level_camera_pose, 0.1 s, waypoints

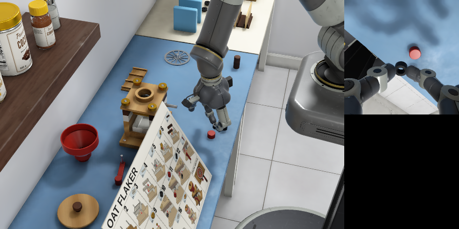R 129 1004 1071, 12 99 7, -48 0 88, 14, tips 0 -21 176, 30 99 175, 0 16 178, -30 99 174. Base. Camera 1098, 0 67 74, 100 1 0
R532751518512599507452500588014t500500500i500500500m500500500r500500500 B500500500

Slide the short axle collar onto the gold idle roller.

R532751518512599507452500588001t500505498i500497501m500491497r500497501 B474500499
